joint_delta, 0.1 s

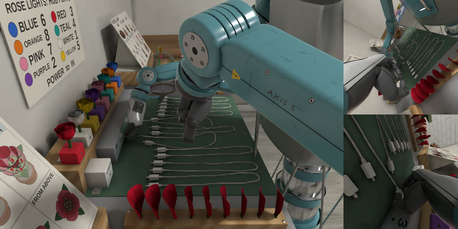R joints 41 22 -39 67 66 -54 -91, 570 -146 16, 46 -3 -89, -6 100 -7, 2, tips 19 34 106, 18 58 108, 7 45 63. L joints 40 67 -29 130 94 -71 -44, 377 220 260, 25 0 -97, 0 100 0, 8, tips 17 -30 106, 18 -63 108, 6 -44 74. Torso joints 329. Base. Camera 388 608 512, 3 -88 -48, -100 -1 -3

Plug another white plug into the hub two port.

R522485503454511502472498t501520488i505480486m500500500 L502497498497499498499501t500501500i499500500m500500500 B500500500
